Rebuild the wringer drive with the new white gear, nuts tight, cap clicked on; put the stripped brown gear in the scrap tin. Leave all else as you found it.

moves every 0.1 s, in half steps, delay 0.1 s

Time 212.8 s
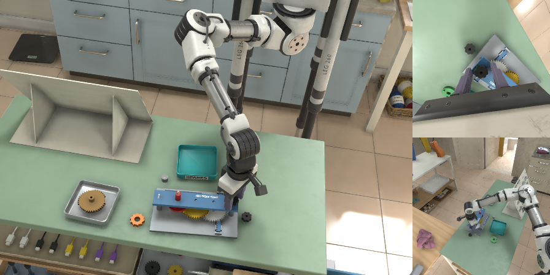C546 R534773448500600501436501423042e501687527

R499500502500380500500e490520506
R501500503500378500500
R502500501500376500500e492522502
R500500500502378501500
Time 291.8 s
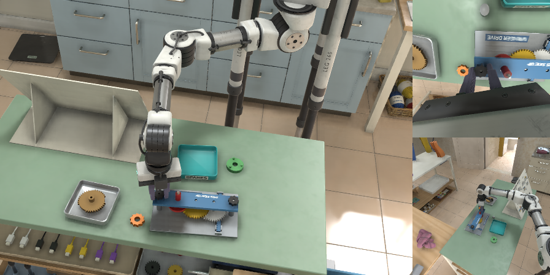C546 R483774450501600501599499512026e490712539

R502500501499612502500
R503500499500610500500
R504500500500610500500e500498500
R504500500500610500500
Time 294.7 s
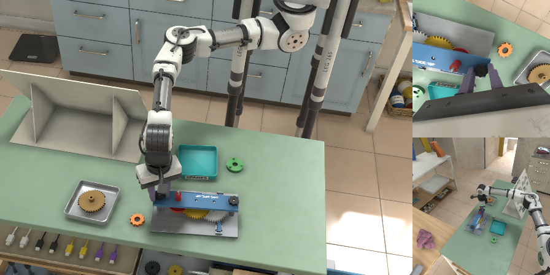C546 R483774450501600501408501460037e491708539

hold
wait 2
R502500501500454500500
R503498499500410500500
R503500499500388500500e500500500
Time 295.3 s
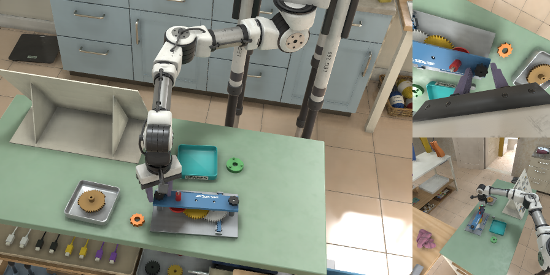C546 R483774450501600501412501452042e490709539

R500500500500388500500
R499500502500386500500e499498502
R500500500500386500500
R500500500500386500500
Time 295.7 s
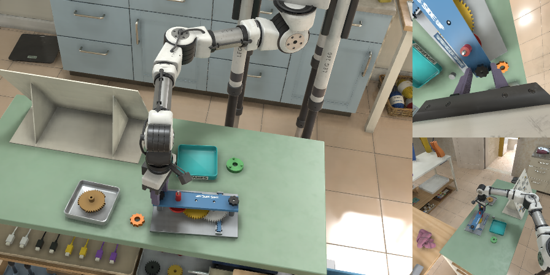C546 R483774450500600501472501404042e490709539

R500502500503386499500
R500500500503386499500
R500500500500386500500e500492500
R500500500500386500500
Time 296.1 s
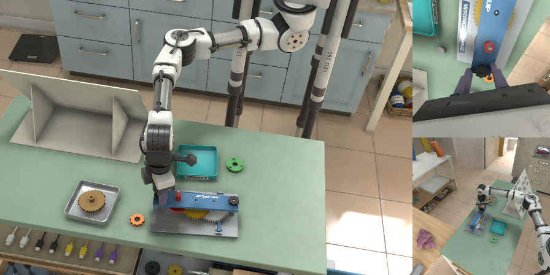C546 R483774450500600501548501412042e490711539

R500498500500394500460
R503500499500430500460e499500497
R500500500500472500460
hold
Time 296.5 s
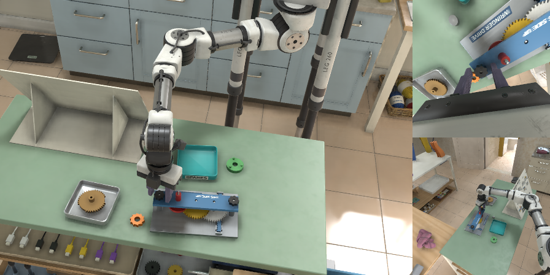C546 R483774450500600500593500462042e490711539

R500502500500500500471
hold
hold
hold
R500502500500522500500
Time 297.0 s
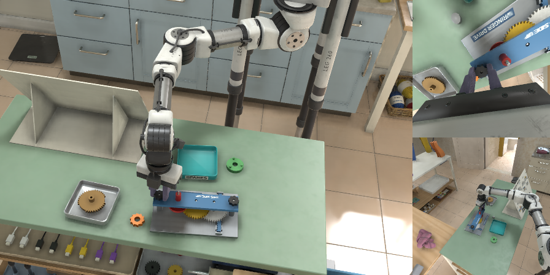C546 R483773450500600500594500465026e490710539

R500502500500544500500
R500502500500558500500
R500502500500560500500e500496500
R500502500500558500500
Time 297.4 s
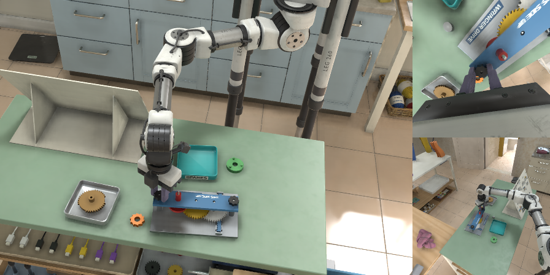C546 R483773450500600501579500439026e490710539

R500502500500558500500
R500502500500558500500
R500502500500558500500e499496502
R500502500500558500500
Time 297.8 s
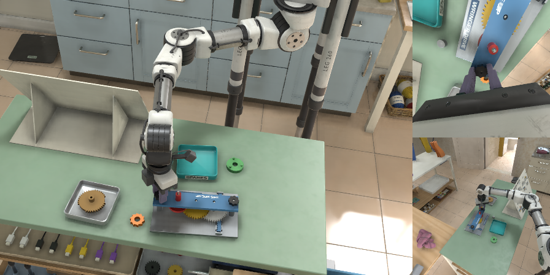C546 R483773450500600501549501413026e490710539

R500502500500558500500
R499502502500558500500
R499502502499558502500e498498503
R499502502499560502500
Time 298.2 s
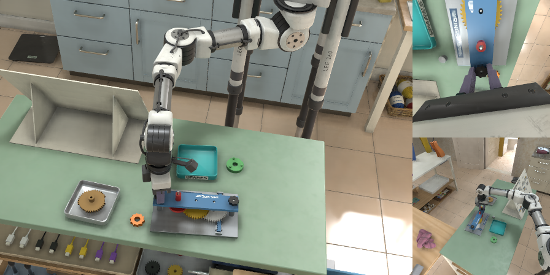C546 R483773450501600501512501401026e490710539

R499502502499558502500
R499502502500544500500
R500500500500498500500
hold
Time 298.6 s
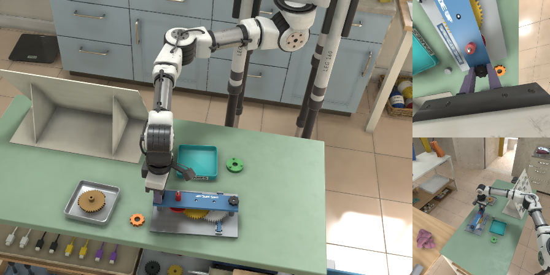C546 R483773450500600501480501402026e490710539

hold
hold
hold
R500498500500498500516
R500496500
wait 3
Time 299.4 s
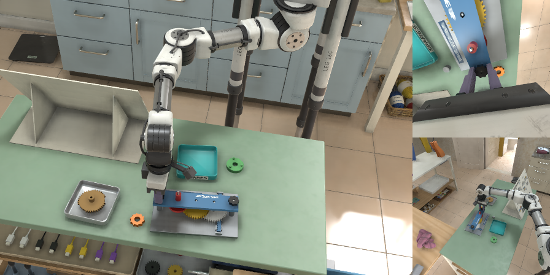C546 R483773450500600501488501401026e490710539

hold
hold
R500500500
hold
hold
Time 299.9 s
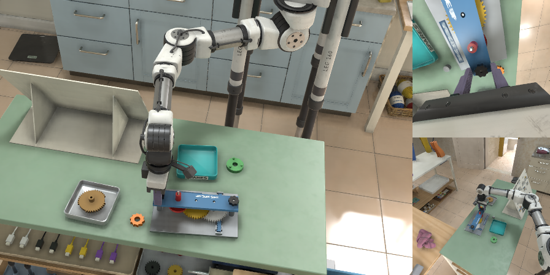C546 R483773450500600501489501401042e490710539

hold
hold
R499504502
R499506502
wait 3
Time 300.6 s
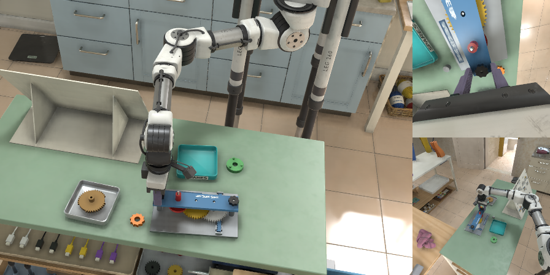C546 R483774450500600501488501401042e490710539

R500500500500500500460
R500500500500500500460
R500500500500500500460
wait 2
R500500500500500500472
hold
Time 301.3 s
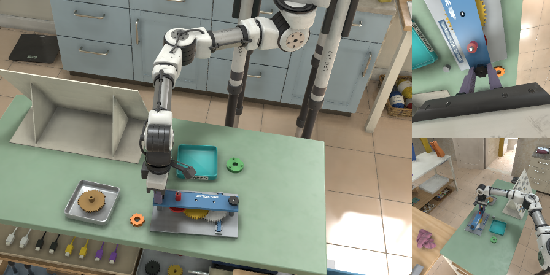C546 R483774450500600501488501401026e490710539

hold
R500500500500502500500
R500500500500514500500
R500500500500528500500e501494498
R500500500500538500500
R500500500500536500500
R500500500500524500500
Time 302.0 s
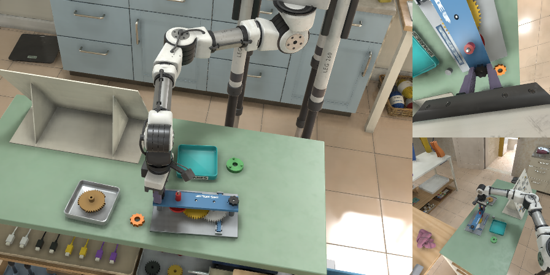C546 R483774450500600501475501403026e490710539

R500500500500512500500
hold
hold
R500504500500504500516
hold
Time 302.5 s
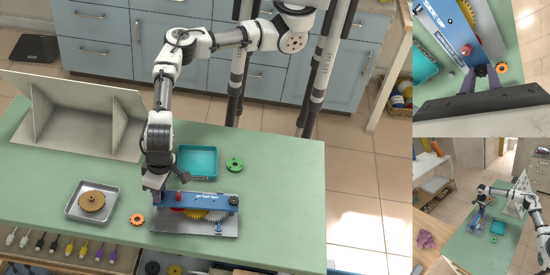C546 R483774450500600501466501406026e490710539

hold
hold
hold
hold
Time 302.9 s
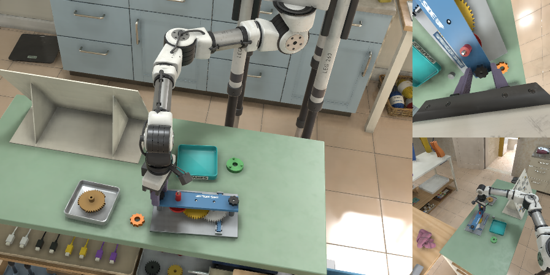C546 R483774450500600501465501406042e490710539

hold
hold
R500498500
R500496500
R500496500
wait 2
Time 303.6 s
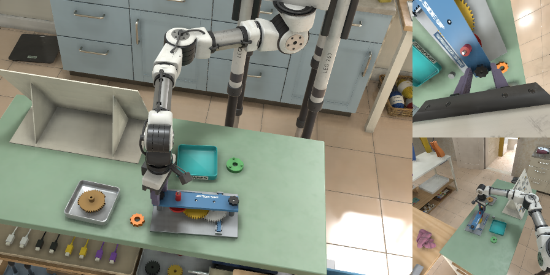C546 R483774450500600501464501407042e490710539

R500482500
R500464500500494500518
R496456495500468500500
R492466493501436498500e505484491
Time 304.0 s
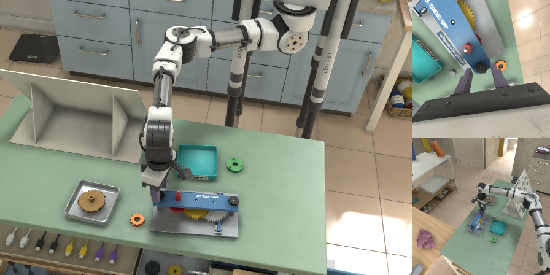C546 R483769450500600501467501405042e490708539

R489480491501414498500e505490487
R484492491500404500500e504496489
R484498491500402500500e504504489
R484502491500400500500e504504489
